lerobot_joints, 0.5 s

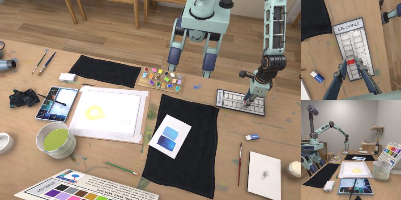R joints -48 52 -22 83 24 50 107, 511 316 57, -1 1 -100, -100 0 1, 29. Torso joints 327. Base. Camera 1176 5 936, -52 -16 -84, -26 97 -2
{"j1.pos": -47.6, "j2.pos": 51.8, "j3.pos": -22.4, "j4.pos": 83.3, "j5.pos": 23.8, "j6.pos": 49.7, "j7.pos": 107.3, "grip.pos": 21, "t1.pos": 327.2, "forward.pos": 0.0, "left.pos": 0.0, "turn_left.pos": 0.0}

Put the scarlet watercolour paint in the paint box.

{"j1.pos": -47.4, "j2.pos": 53.2, "j3.pos": -21.9, "j4.pos": 83.7, "j5.pos": 24.0, "j6.pos": 47.8, "j7.pos": 106.7, "grip.pos": 14, "t1.pos": 327.2, "forward.pos": 0.0, "left.pos": 0.0, "turn_left.pos": 0.0}
